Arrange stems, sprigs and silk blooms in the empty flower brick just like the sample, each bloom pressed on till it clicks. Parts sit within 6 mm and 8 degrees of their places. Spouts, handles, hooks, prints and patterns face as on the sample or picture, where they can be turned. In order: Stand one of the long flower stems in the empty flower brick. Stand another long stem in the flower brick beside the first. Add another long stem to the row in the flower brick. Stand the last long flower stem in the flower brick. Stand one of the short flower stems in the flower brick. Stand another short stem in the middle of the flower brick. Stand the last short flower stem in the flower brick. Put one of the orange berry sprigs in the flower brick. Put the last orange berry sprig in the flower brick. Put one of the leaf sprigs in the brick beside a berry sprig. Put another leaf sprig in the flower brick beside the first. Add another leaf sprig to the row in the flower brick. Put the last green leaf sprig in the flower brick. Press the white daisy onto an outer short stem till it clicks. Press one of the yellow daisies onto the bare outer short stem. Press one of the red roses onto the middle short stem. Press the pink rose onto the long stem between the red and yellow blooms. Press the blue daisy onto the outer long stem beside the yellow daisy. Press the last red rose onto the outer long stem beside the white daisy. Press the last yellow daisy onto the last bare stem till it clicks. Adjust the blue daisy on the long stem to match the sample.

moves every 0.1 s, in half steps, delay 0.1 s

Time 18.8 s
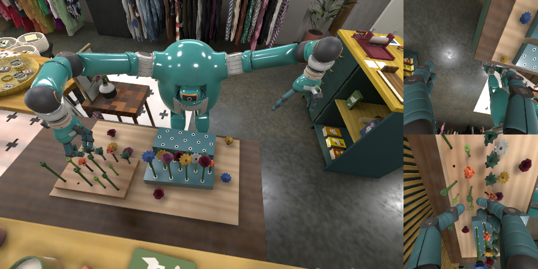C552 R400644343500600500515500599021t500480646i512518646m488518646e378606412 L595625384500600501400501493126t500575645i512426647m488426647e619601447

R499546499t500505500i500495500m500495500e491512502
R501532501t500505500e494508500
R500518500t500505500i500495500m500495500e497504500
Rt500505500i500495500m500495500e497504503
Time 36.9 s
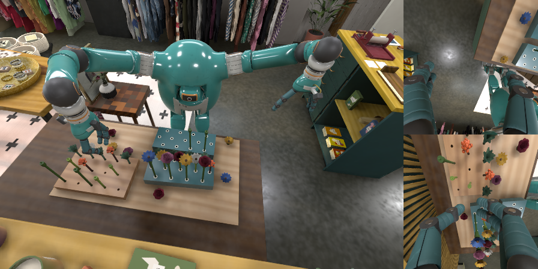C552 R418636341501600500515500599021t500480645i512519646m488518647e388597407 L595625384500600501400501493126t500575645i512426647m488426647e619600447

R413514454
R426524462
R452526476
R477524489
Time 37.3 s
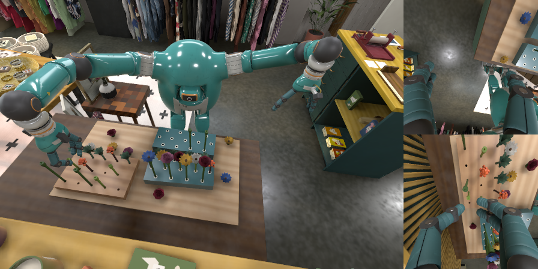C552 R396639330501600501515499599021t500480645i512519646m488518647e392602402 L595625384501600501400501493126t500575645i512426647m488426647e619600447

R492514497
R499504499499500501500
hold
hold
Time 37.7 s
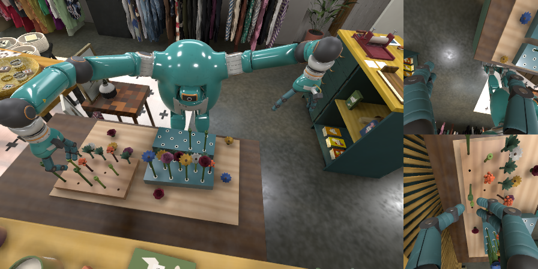C552 R393643329500600500515500599021t500480645i512519646m488518647e392603401 L595625384501600501400501493126t500575645i512426647m488426647e619600447

R500500500
hold
hold
R499516496
R497534494
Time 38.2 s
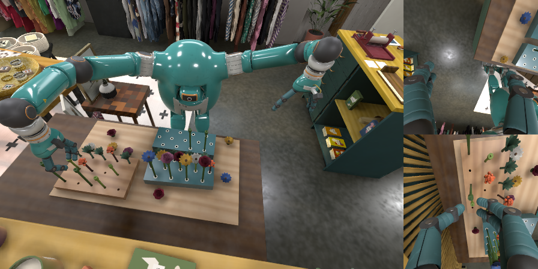C552 R393643329500600500515500599021t500480645i512519646m488518647e391603401 L595625384501600501400501493126t500575645i512426647m488426647e619600447

R497550497
R499554499t500504500i500496500m500496500
R500546500t500505500m500495500
R500532500t500505500i500496500m500495500
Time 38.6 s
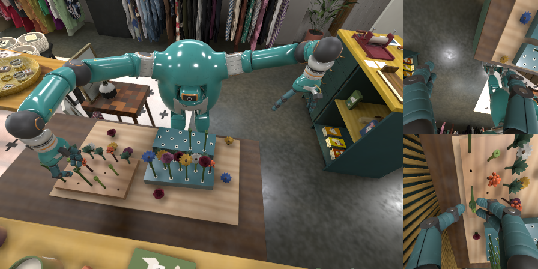C552 R392654328500600500515500599018t500482645i512517646m488516647e388607401 L595625384501600501400501493126t500575645i512426647m488426647e619600447

R500516500t500505500i500495500m500495500
R500504500t500505500m500495500
Rt500505500i500495500m500495500
Rt500499500i500495500m500499500
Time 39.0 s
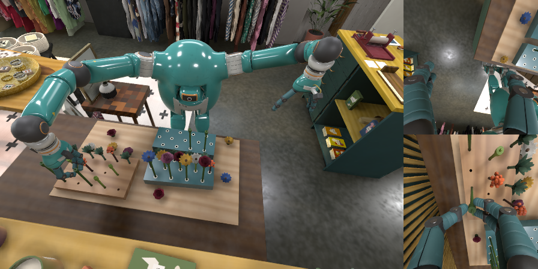C552 R392657328500600500515500599007t500487646i512512646m488512647e387609402 L595625384501600501400501493126t500575645i512426647m488426647e619600447

Ri500495500m500500499
Rt500504499i500499500m500497499
Rt500509497i500499499m500495498
Rt500510496m500494498
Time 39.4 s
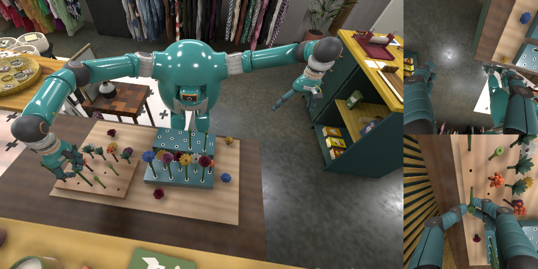C552 R392657328500600500515500599007t500486646i512509647m488511647e387609402 L595625384501600501400501493126t500575645i512426647m488426647e619600447

R500498500t500507497i500497498m500493498
R500482500i500496498
R500462500
R504440504
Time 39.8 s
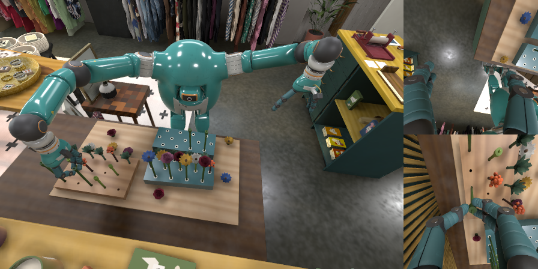C552 R392655328500600500515500599004t500489645i512510646m488511647e387608402 L595625384501600501400501493126t500575645i512426647m488426647e619600447

R509426510
R523418525t500507497m500493497e509458516
R536418543i500496498e494454529
R548424556m500492497e484460536
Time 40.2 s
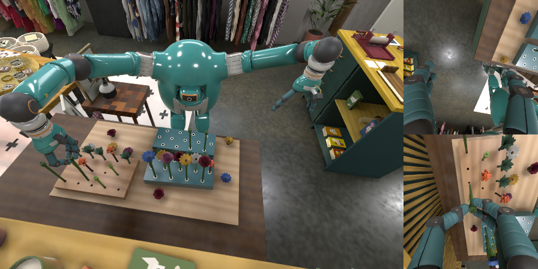C552 R395640331500600500515500599004t500489645i512510646m488511647e390602403 L595625384501600501400501493126t500575645i512426647m488426647e619601447

R555432561e482466537
R560444564t500508497i500496498
R568448563i500495498m500491497
R573458560
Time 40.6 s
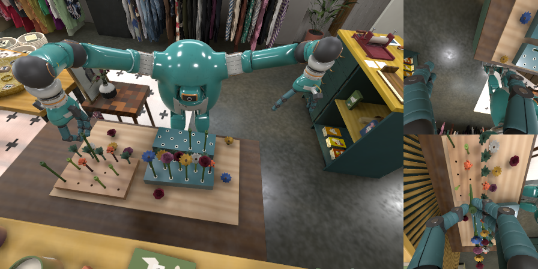C552 R406624344500600499515501599004t500489645i512509646m488511647e386594411 L595625384501600501400501493126t500575645i512426647m488426647e619600447

R580466559
R586478554
R592490549e517478504
R595500543
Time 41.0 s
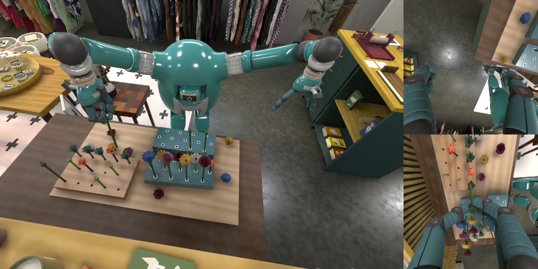C552 R426617358499600499515501599004t500489645i512509646m488511647e386589414 L595625384501600501400501493126t500575645i512426647m488426647e619601447

R597510539501500499500
R597520536
R596526535
R595532533
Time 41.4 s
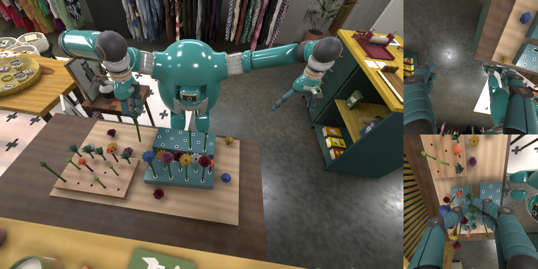C552 R448620367499600499515501599004t500489645i512509646m488511647e392586413 L595625384501600501400501493126t500575645i512426647m488426647e619601447

R592538530e543486482
R592542530
R588546531
R579550528
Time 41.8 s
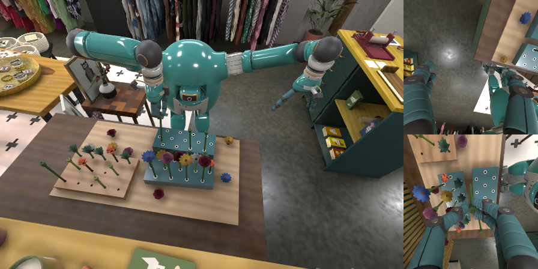C552 R468628374499600499515501599004t500489645i512509646m488511647e402583408 L595625384501600501400501493126t500575645i512426647m488426647e619600447

R565550522
R540540515
R518528508
R506514503
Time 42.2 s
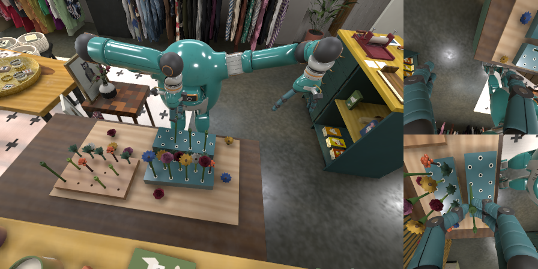C552 R481638378500600500515500599004t500489645i512509646m488511647e410584404 L595625384501600501400501493126t500575645i512426647m488426647e619600447

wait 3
R500500500
hold
hold
R496502498502500496500
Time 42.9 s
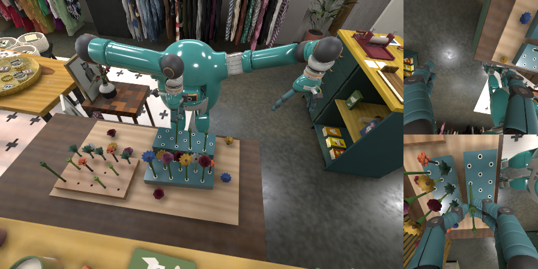C552 R481639379500600500515500599004t500489645i512509646m488511647e410584403 L595625384501600501400501493126t500575645i512426647m488426647e619600447

R490504498502500493500
R486506499500500492500
R487508501499500490500
R489514499502500490500
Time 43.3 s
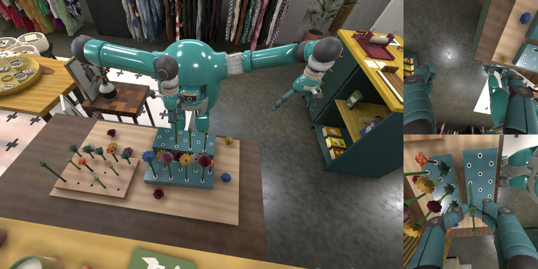C552 R479640378505600500515499599004t500489645i512509646m488511647e406586404 L595625384500600501400501493126t500575645i512426647m488426647e619600447

R492522500502500493500
R494522500
R497520500
R500518500i500496499m500490496
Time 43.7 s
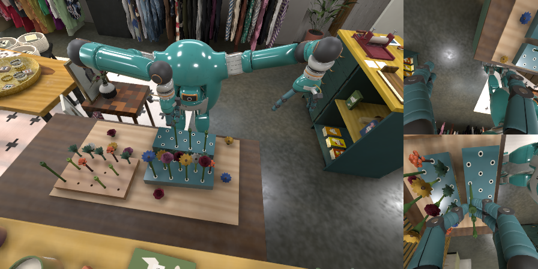C552 R477644378510600501515498599004t500489645i512509646m488511647e402588404 L595625384500600501400501493126t500575645i512426647m488426647e619600447

R500518500
R500510500
hold
hold
